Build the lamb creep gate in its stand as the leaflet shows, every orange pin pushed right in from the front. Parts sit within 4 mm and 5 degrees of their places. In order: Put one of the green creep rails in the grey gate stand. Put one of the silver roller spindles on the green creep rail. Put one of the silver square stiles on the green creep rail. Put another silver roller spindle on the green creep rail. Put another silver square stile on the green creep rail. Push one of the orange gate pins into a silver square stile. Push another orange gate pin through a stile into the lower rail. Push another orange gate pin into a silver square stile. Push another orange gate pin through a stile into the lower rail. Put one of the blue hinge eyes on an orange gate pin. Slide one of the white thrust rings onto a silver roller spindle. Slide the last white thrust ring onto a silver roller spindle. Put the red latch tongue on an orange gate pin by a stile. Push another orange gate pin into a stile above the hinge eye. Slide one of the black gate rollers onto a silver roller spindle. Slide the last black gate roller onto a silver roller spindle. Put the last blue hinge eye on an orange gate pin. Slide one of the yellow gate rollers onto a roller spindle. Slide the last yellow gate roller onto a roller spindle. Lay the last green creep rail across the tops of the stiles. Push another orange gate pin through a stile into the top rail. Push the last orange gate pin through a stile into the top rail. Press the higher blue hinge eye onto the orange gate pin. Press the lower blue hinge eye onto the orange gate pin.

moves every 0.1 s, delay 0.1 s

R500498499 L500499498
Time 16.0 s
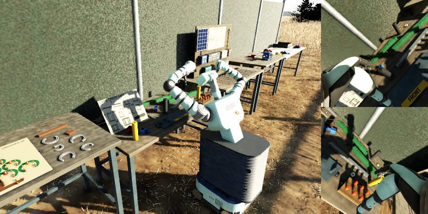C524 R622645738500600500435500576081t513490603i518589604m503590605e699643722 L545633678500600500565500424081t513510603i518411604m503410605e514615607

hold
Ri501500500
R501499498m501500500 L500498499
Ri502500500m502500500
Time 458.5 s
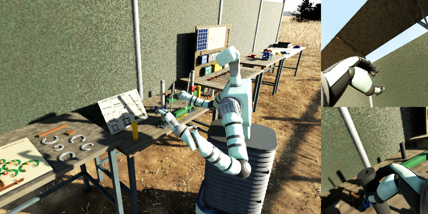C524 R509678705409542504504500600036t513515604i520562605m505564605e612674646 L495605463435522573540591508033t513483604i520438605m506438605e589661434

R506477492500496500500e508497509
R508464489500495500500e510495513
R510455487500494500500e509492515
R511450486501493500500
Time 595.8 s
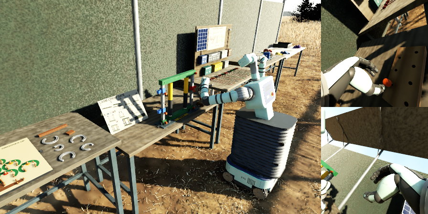C524 R721602777412547491453412509033t513516604i520562605m505562605e779674779 L607689757500600500528500404033t513483604i520438605m506438605e603672666

L500500499
L500509500
L500518500501500500500
L500519499
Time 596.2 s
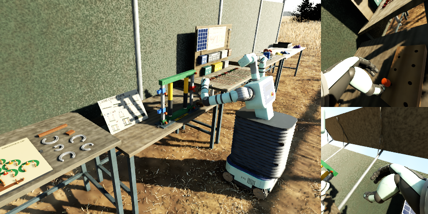C524 R722602777412547491453412509033t513516604i520562605m505562605e779674779 L607694758500600500528500404033t513483604i520438605m506438605e603674666

L500516498
L500511498
L500507499
L500503499
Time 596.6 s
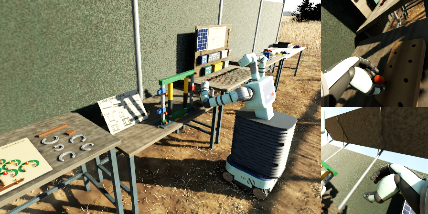C524 R722602777412547491453412509033t513516604i520562605m505562605e779674779 L607700758500600500528501404033t513483604i520438605m506438605e604677665

hold
hold
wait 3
L499498498
hold
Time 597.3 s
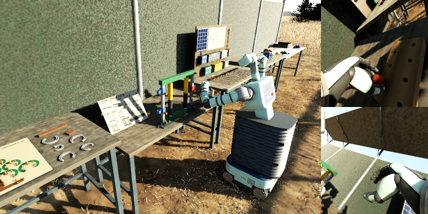C524 R722602777412547491453412509033t513516604i520562605m505562605e779674779 L607700758500600501528501404033t513483604i520438605m506438605e604678664

L500498499
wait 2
Lt500495500i500505500m500505500
hold
Lt500495500i500505500m500505500
